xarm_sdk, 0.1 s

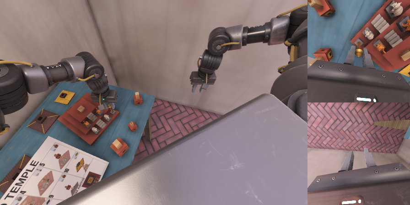R 401 -447 124, 0 0 -100, 45 89 0, 31. L 541 9 91, 0 0 -100, 49 87 0, 21. Base. Camera 111 -32 717, 47 -24 -85, -46 -89 0
right.set_servo_cartesian([400.7, -447.4, 123.8, 179.9, -0.1, 153.2])
right.set_gripper_position(240)
left.set_servo_cartesian([541.4, 8.7, 91.1, -179.9, -0.1, 150.8])
left.set_gripper_position(163)
base.move(0.0, 0.0, 0.0)

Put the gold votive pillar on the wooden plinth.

right.set_servo_cartesian([401.0, -447.3, 123.6, 179.9, -0.1, 153.2])
left.set_servo_cartesian([540.6, 9.0, 89.9, -180.0, -0.1, 150.8])
left.set_gripper_position(248)
base.move(0.2, 0.0, 0.0)
